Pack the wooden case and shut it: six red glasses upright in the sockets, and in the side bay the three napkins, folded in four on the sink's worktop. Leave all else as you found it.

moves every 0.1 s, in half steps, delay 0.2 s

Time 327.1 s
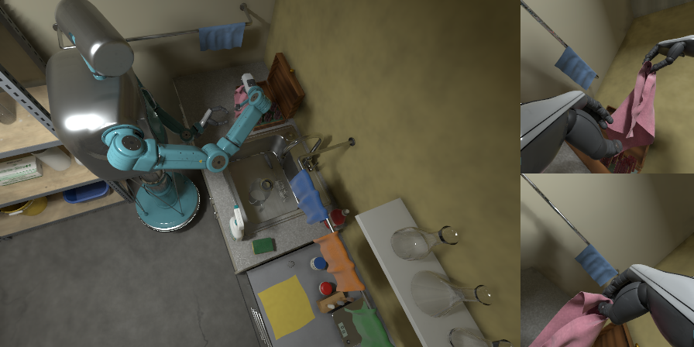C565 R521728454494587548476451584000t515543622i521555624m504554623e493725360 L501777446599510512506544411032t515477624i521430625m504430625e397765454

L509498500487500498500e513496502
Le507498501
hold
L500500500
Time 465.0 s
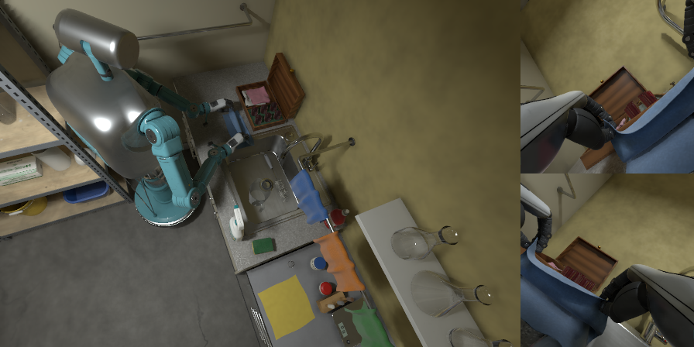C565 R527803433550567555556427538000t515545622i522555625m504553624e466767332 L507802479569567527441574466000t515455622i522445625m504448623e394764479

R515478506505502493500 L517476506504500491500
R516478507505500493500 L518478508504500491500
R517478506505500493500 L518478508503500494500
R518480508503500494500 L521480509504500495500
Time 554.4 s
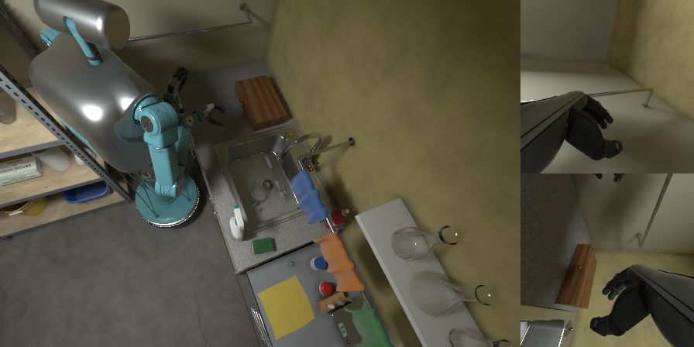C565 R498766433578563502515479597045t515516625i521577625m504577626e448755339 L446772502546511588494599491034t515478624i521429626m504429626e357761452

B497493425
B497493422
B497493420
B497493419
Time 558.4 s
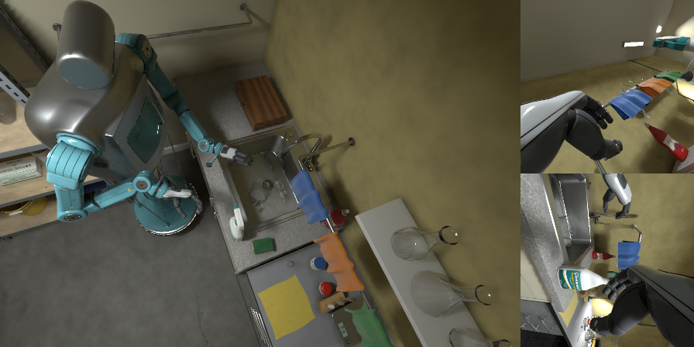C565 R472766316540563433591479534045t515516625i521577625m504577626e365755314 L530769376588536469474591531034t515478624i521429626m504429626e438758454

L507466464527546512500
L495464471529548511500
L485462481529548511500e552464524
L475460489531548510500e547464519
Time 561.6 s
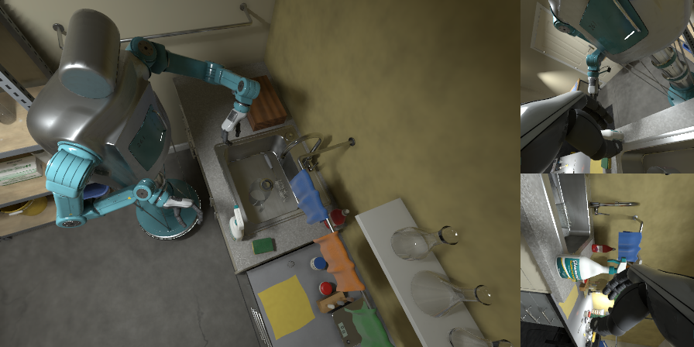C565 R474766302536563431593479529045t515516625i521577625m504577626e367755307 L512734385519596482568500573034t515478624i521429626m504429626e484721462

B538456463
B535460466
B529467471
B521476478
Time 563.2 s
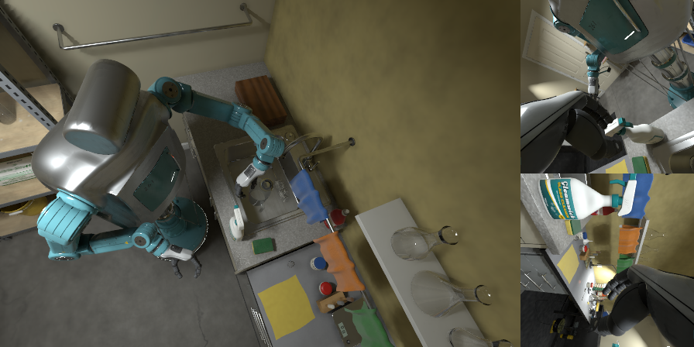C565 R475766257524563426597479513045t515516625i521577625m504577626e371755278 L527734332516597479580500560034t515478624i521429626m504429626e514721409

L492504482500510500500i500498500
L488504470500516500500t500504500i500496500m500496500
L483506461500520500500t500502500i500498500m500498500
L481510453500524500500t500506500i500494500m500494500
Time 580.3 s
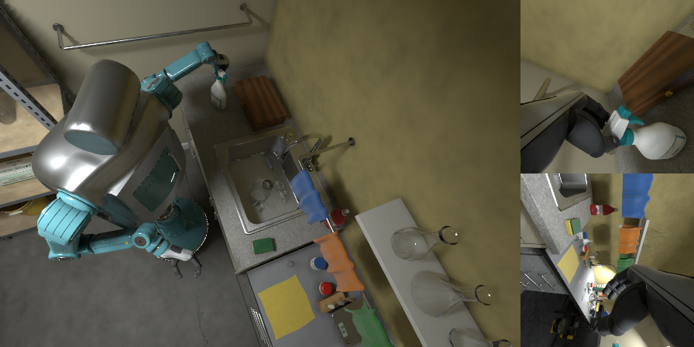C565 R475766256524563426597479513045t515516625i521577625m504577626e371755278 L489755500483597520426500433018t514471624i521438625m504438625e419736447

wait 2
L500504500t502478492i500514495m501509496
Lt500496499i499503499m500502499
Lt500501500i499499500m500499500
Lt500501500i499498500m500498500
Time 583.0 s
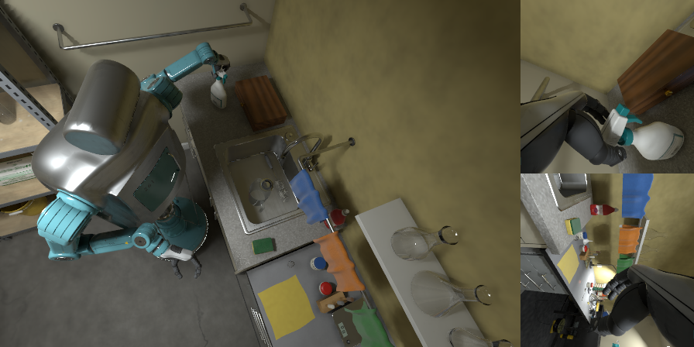C565 R475766256524563426597479513045t515516625i521577625m504577626e371755278 L489756500483597519426500433056t515489624i521418625m504418625e419736447

L511448487500502500500i500498500m500498500
L518444474500510500500t500501500
L525448459500518500500t500502500i500498500m500498500e508478523
L530462447500528500500
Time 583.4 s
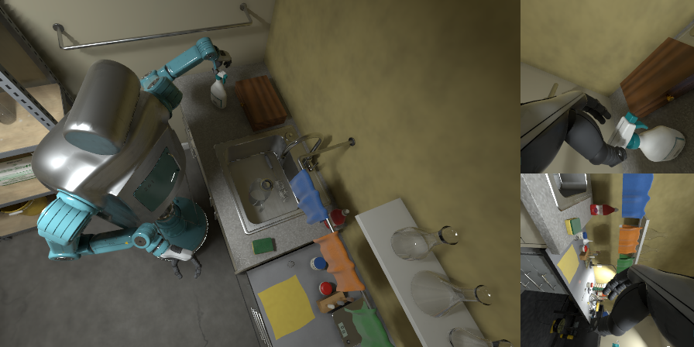C565 R475766257524563426597479513045t515516625i521577625m504577626e371755278 L491746498483597520425500434058t515489624i521417626m504417625e421734450

L530476442498534501500t500502500
L529486441497536499500i500499500m500499500
L525490443499538498500i500499500
L520496445500538500500
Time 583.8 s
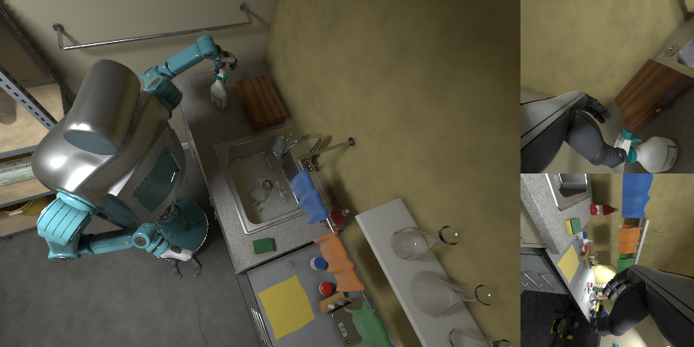C565 R475766256524563426597479513045t515516625i521577625m504577626e371755278 L497739487487596523413500452061t515491624i521415626m504415625e422730453

L515500448500536500500t500501500i500499500m500499500
L511504450498536501500
L510504451498536501500i500499500m500499500
L510504451499536498500
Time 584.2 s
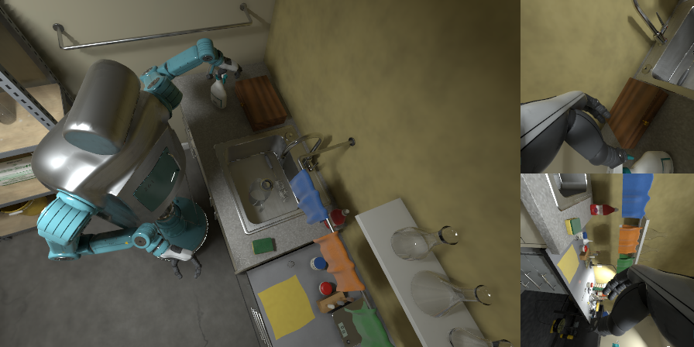C565 R475766256524563426597479513045t515516625i521577625m504577626e371755278 L501738475494596526403500477063t515492624i521414626m504414625e421731453

L509504449499538498500t500501500i500499500m500499500
L510504449500538500500
L510504451500536500500
L511504455500534500500
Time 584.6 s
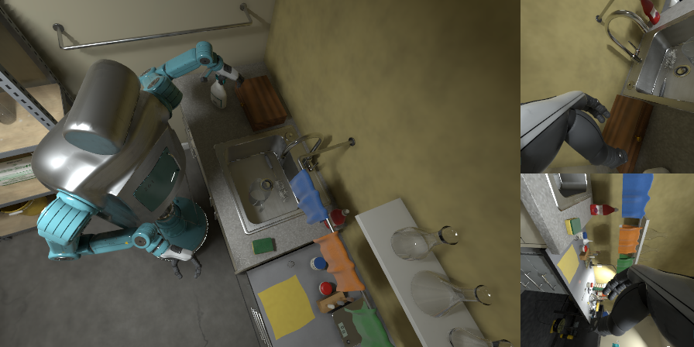C565 R475766256524563426597479513045t515516625i521577625m504577626e371755278 L504739465502597526400501504064t515493624i521414626m504414625e420731452

L509504458498532501500
L507504464498528501500
L506502469500522500500t500501500i500499500m500499500
L505502476500516500500
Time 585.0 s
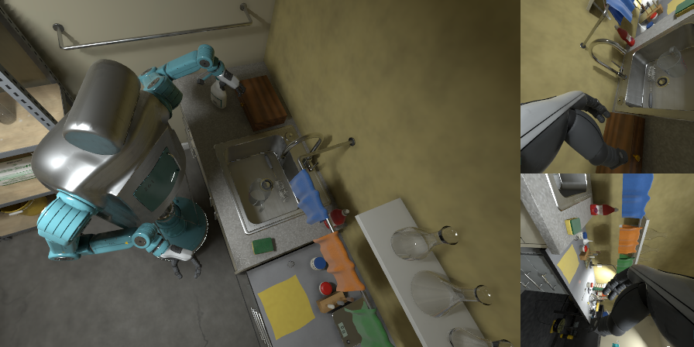C565 R475766256524563426597479513045t515516625i521577625m504577626e371755278 L506740455507597525404500528065t515493624i521413626m504413625e420731452

L503502485500512500500
L502500492
L501500497
hold
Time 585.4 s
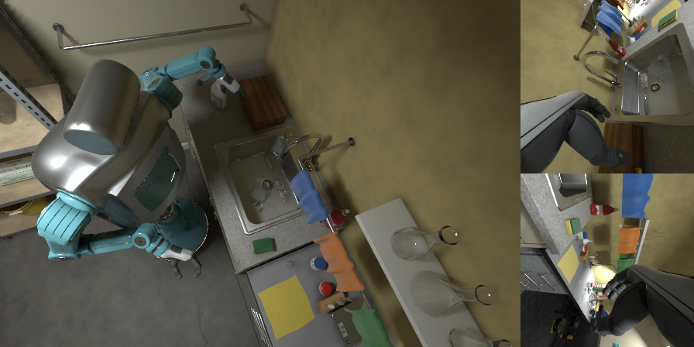C565 R475766256524563426597479513045t515516625i521577625m504577626e371755278 L507740451510596524408500539066t515493624i521413626m504413625e421731452

hold
hold
hold
hold
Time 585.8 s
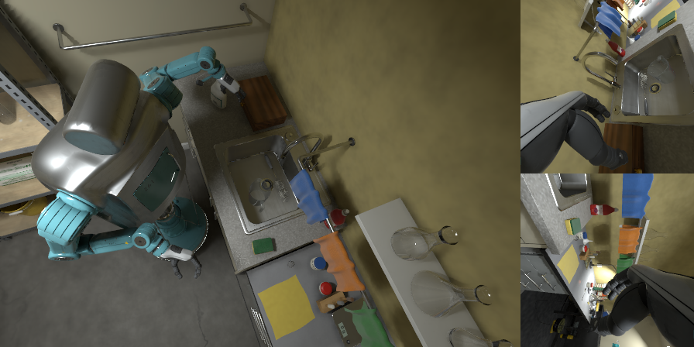C565 R475766256524563426597479513045t515516625i521577625m504577626e371755278 L507740451510596524408500539066t515494624i521413626m504413625e421731452

hold
hold
hold
hold
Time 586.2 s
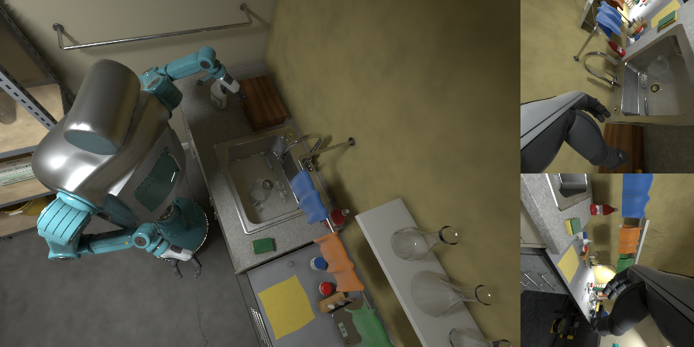C565 R475766256524563426597479513045t515516625i521577625m504577626e371755278 L507740451510596524408500539066t515494624i521413626m504413625e421731452

done
